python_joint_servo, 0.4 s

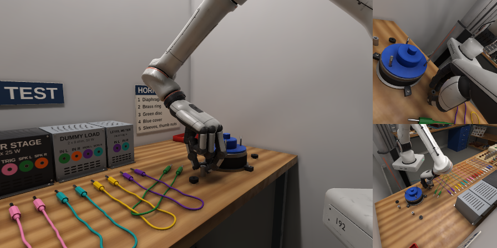R joints 38 37 91 -43 108 135, 396 -326 835, -1 1 -100, -91 42 1, 22, tips 21 45 177, 34 88 178, 9 88 177, -14 57 94, -30 56 85. Torso joints 465. Base. Camera 422 260 1038, 4 -99 -14, -100 -4 0
arm.servo_j([0.661, 0.642, 1.585, -0.745, 1.893, 2.351])
arm.gripper.move(0.022)
arm.move_thumb(0.021, 0.045, 0.177)
arm.move_index(0.034, 0.088, 0.178)
arm.move_middle(0.009, 0.088, 0.177)
arm.move_ring(-0.014, 0.057, 0.094)
arm.move_little(-0.030, 0.056, 0.085)
torso.move(0.465)
base.move(0.000, 0.000, 0.000)

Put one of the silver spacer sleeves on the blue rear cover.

arm.servo_j([0.660, 0.651, 1.590, -0.733, 1.868, 2.366])
arm.gripper.move(0.021)
arm.move_index(0.033, 0.088, 0.178)
arm.move_ring(-0.014, 0.058, 0.094)
arm.move_little(-0.030, 0.055, 0.084)
